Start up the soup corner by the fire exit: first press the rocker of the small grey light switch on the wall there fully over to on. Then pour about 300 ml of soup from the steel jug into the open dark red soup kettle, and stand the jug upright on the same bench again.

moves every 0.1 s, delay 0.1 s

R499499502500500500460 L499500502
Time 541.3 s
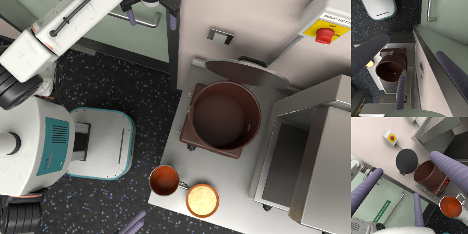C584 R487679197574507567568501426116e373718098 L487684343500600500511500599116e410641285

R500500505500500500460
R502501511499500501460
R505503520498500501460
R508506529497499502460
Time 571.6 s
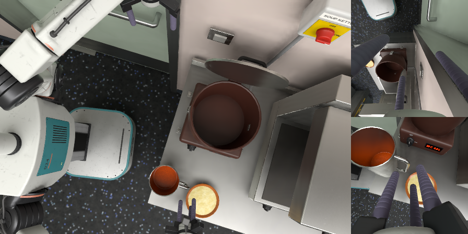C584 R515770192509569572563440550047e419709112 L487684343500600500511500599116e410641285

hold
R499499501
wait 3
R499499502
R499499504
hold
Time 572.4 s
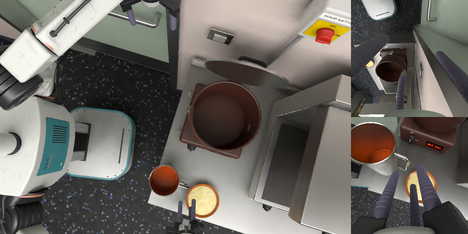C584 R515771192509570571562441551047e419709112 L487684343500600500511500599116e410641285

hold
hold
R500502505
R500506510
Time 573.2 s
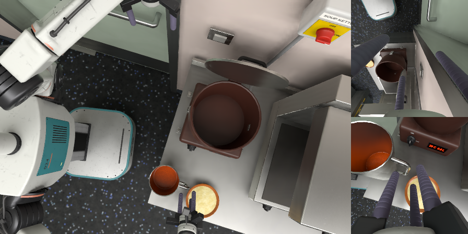C584 R516779201508570571562441551047e424710115 L487684343500600500511500599116e410641285

R501521523
R501518520499500499500e513508508
R501514516
R501511513
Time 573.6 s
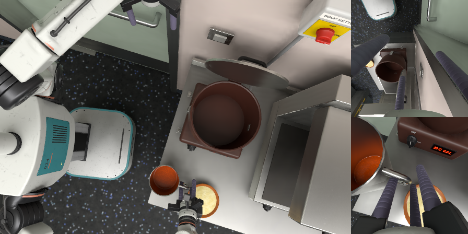C584 R517787210508570570562441552047e429712118 L487684343500600500511500599116e410641285

R500508509
R499505506
hold
R499499501
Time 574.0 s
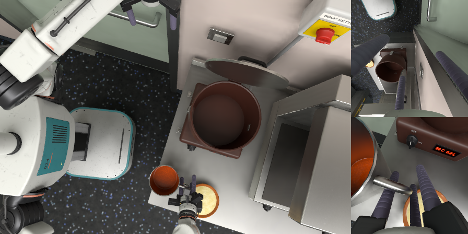C584 R517791213509570570562441552047e432713120 L487684343500600500511500599116e410641285

R499499500500500500460
R499499500500500500460
R499499501500500500460
hold
R499499501500500500470
hold
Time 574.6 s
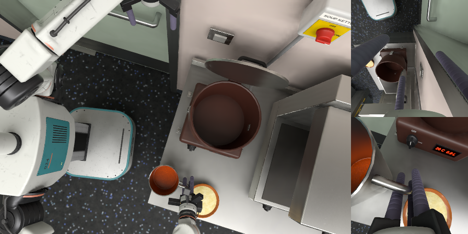C584 R517791213509570571562441552020e432714120 L487684343500600500511500599116e410641285

hold
hold
hold
hold
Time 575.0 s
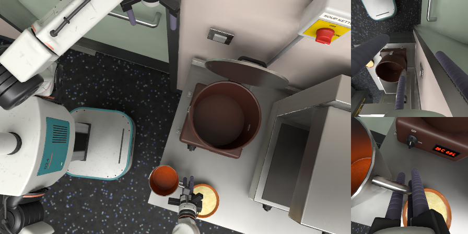C584 R517791213509571570561440552019e432713120 L487684343500600500511500599116e410641285

R499497500
R499495500
R499492500
R498486501
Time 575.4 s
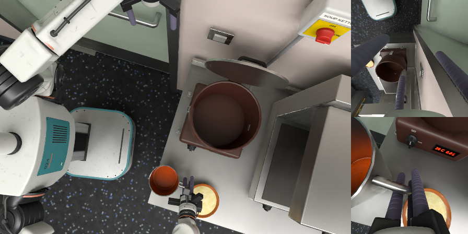C584 R518791213510571570561440552019e431713120 L487684343500600500511500599116e410641285

R497481501
R497475500
R498474500501500503500
R498477501e501496502
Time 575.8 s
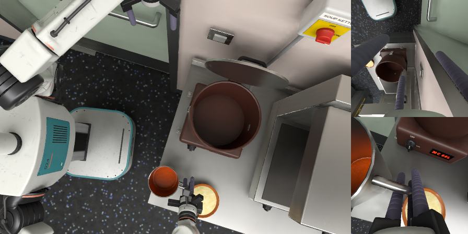C584 R517783213510570570561440552019e430709119 L487684343500600500511500599116e410641285

R499481501
R498486500
R498489501
hold
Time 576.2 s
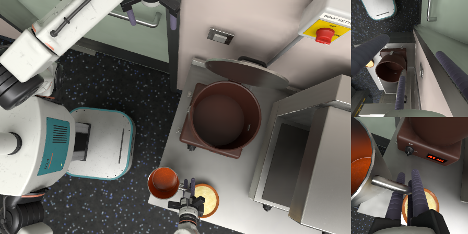C584 R518777213510570571561440552019e429708119 L487684343500600500511500599116e410641285

R498496501501500504500
hold
hold
R498497500
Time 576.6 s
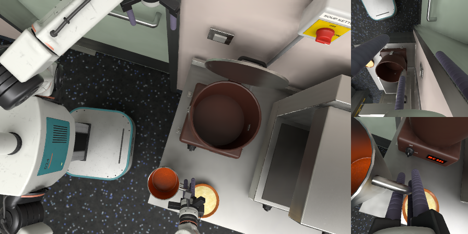C584 R518776213509570571561440551019e429707119 L487684343500600500511500599116e410641285

hold
R497497500
R497497500
hold
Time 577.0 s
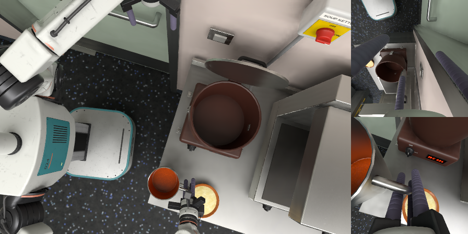C584 R518776213509570571561440551019e429707119 L487684343500600500511500599116e410641285

hold
R500493501500500503500
R502489503
R506484505
